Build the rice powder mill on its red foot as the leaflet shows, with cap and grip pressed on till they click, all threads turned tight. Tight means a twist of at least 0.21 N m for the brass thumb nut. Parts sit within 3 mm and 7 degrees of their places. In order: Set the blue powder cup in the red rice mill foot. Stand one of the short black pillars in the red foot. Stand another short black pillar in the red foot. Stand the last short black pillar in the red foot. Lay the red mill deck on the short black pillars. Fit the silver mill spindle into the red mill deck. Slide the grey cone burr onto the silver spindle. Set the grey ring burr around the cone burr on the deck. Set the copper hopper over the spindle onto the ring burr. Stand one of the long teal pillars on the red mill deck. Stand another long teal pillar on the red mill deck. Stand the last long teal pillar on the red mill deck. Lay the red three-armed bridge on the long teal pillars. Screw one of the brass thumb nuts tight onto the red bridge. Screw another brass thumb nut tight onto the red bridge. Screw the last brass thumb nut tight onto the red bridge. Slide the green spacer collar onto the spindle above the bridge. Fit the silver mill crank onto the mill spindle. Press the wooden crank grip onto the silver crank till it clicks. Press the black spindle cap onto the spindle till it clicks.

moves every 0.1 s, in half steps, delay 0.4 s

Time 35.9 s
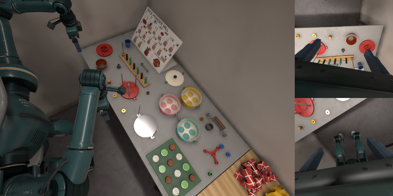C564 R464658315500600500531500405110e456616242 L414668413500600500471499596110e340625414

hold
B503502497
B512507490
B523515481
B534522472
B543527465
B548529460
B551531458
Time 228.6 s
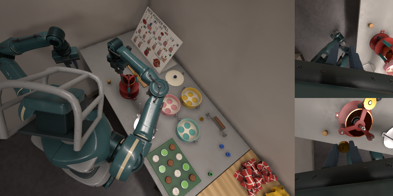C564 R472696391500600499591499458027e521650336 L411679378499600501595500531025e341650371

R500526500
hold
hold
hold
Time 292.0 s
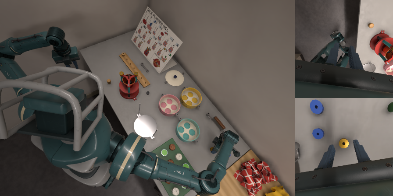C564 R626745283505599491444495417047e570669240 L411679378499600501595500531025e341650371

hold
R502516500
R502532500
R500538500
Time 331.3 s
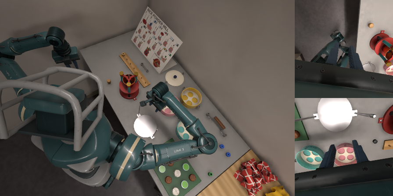C564 R530709333501600501433500575042e574664270 L411679378500600501595500531025e341650371

R576526429
R576526429500498500500
R576526429500498500500
R575526427500498498500
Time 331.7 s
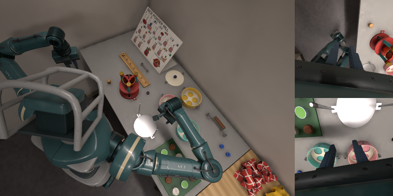C564 R546715317501600499432501573042e572665244 L411679378500600501595500531025e341650371

R575524427500496498500
R576526429e462492441
R576526429500498500500
R576526429500498500500
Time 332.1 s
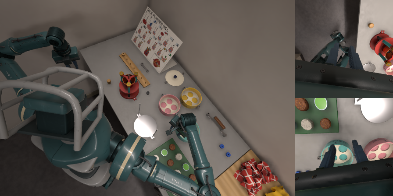C564 R562720301501600499431501572042e563662225 L411679378500600501595500531025e341650371

R575526427500496500500
R575526427
R575526427500498498500
R576526429500498498500e490502489
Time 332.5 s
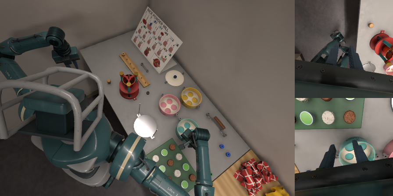C564 R578725285501600499429501571042e556660214 L411679378500600501595500531025e341650371

R576524429500496500500e497508496
R576524429
R574526429500498498500
R566532435500498498500
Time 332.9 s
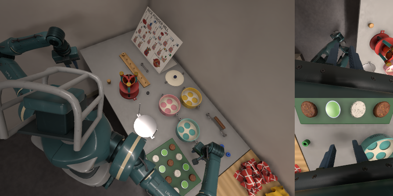C564 R594731269500600499428501569042e552658210 L411679378500600501595500531025e341650371

R558536444
R537540466498498498500
R518538485
R504524497
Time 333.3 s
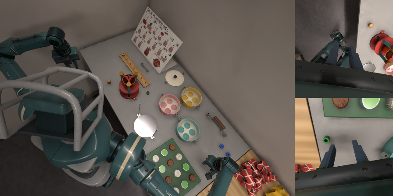C564 R610736253500600499426501568042e554659211 L411679378500600501595500531025e341650371

hold
hold
hold
R500514500502500502500
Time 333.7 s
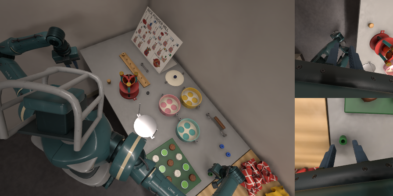C564 R616744247500600498426501567042e556660215 L411679378499600501595500531025e341650371

R500530498
R500534498
R500528498
R500516500
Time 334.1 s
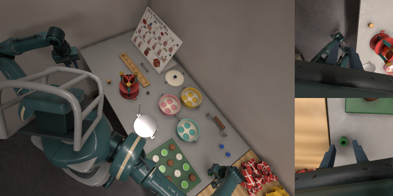C564 R616745247500600498426501567042e557660215 L411679378499600501595500531025e341650371

R500506500
hold
R500500498498500500460
R500500500498500500460
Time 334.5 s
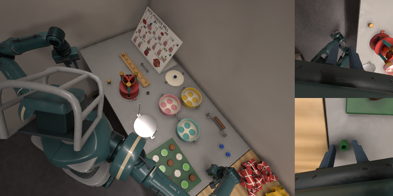C564 R616752247499600499425500567042e558661217 L411679378499600501595500531025e341650371

R500500500500500500462
Re497506494
hold
hold
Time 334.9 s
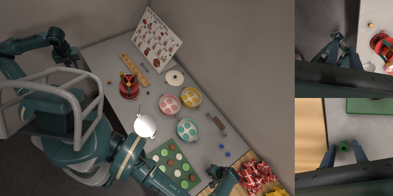C564 R616752247499600498425500567033e558661217 L411679378499600501595500531025e341650371

hold
hold
R498476502
R493454507500498500500
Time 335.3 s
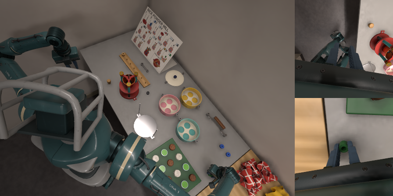C564 R616752246499600499425500567019e558662217 L411679378499600501595500531025e341650371

R476452526500494500500
R457460545500488500500
R440466564500482500500
R431468574500480502500e490496489
R425470577500480502500e495500495
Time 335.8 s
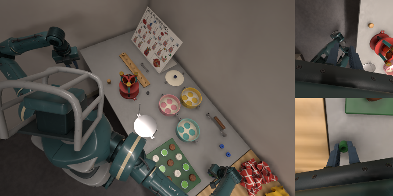C564 R615746248499600498425500566019e556660214 L411679378499600501595500531025e341650371

R426470579500478500500e502504502
R426470579500478500500
R428468579502478502500
R427470577500480502500
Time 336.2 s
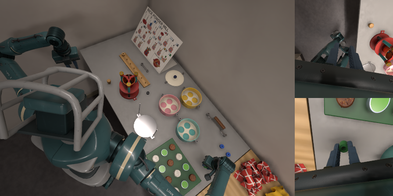C564 R602738262500600498417501556019e554659211 L411679378499600501595500531025e341650371

R426470579500480502500
R426470579500478502500
R426468579500478500500
R426468579500480500500
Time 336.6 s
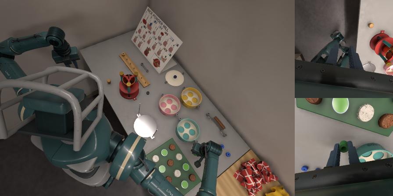C564 R587732279501600499409501542019e556660214 L411679378499600501595500531025e341650371

R427470577500480502500
R427470577500478502500
R428468579500478500500
R426468579502478500500
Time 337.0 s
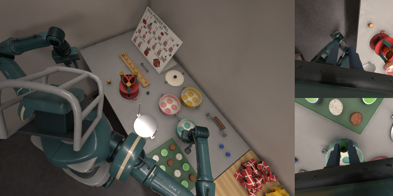C564 R571725296501600499404501527019e564662225 L411679378499600501595500531025e341650371

R426470579500480500500
R427470577500480500500e520502612
R428468579500478502500e512492613
R428468579500478502500
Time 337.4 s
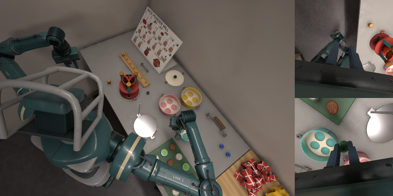C564 R555719313501600499401501512019e571665243 L411679378499600501595500531025e341650371

R426468579500478500500
R426468579502480500500
R427468577502480500500
R427470577502478500500
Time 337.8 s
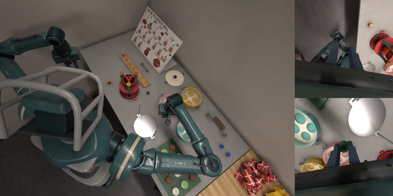C564 R539712330500600499400500496019e574665268 L411679378499600501595500531025e341650371

R428470579500478500500
R426470579500480502500
R426468579502480502500e440474593
R428468579502478500500e435470585
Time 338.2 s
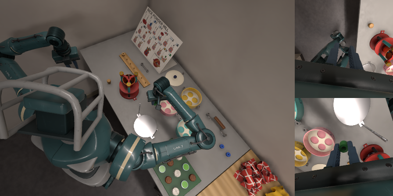C564 R524705347500600500402500481019e568662293 L411679378499600501595500531025e341650371

R428468579502478500500
R426468579502478500500
R427470577502480500500
R436480569502482500500
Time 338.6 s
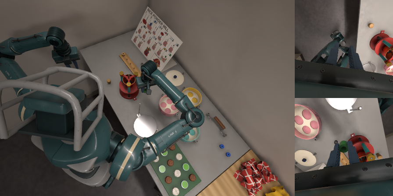C564 R508699365500600500406499465019e556657314 L411679378499600501595500531025e342650371

R448492557502484502500
R469512535
R487528518500496500500
R497524507500498500500
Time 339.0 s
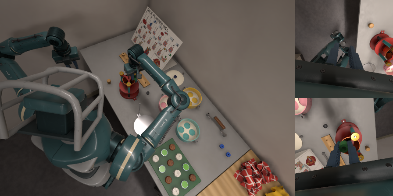C564 R492692381500600499413499451019e538653328 L411679378499600501595500531025e341650371

hold
hold
hold
R502502502
